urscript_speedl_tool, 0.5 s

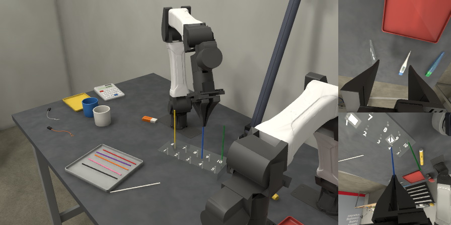R 93 484 843, 10 88 -46, 97 1 22, 3. L 169 547 449, 3 100 4, 62 2 -78, 75. Camera 655, -1 47 88, 100 2 0

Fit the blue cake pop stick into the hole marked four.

speedl(in_tool([0.004, 0.001, 0.007, -0.01, 0.01, 0.00]), a=5) # right
rq_move(255) # right
speedl(in_tool([0.000, 0.000, 0.000, 0.00, 0.00, 0.00]), a=5) # left
rq_move(0) # left
